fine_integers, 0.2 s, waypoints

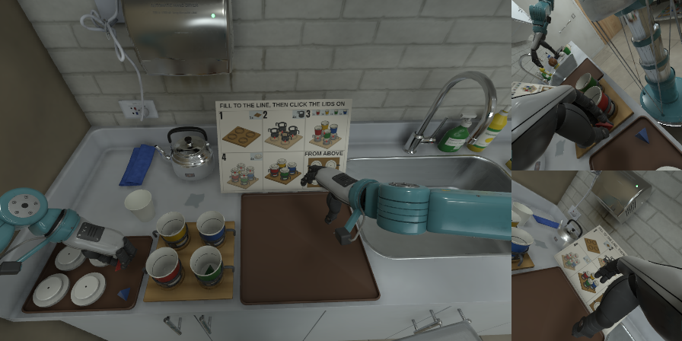R 409 -231 202, 26 6 -97, 94 20 26, 88, tips 15 -5 124, 24 98 125, 6 98 125. L 396 239 113, 0 0 -100, 16 99 0, 6, tips 16 -34 124, 24 -55 125, 7 -53 125. Base. Head -12 47. Camera 97 -16 676, 67 -14 -73, -21 -98 0
40859,-23110,20233,18681,22975,3086,8775,1514,-470,12423,2429,9798,12530,612,9812,12523,39620,23888,11279,2552,31297,53,573,1552,-3361,12450,2404,-5543,12535,685,-5326,12539,0,0,0,-2097,8202

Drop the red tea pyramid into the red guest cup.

40860,-23136,20224,18683,22974,3084,8783,1521,-461,12426,2425,9818,12526,607,9832,12522,38829,18859,13482,2667,31288,36,0,1551,-4211,12251,2322,-5195,12404,627,-4924,12355,-17,22,0,-2095,8189
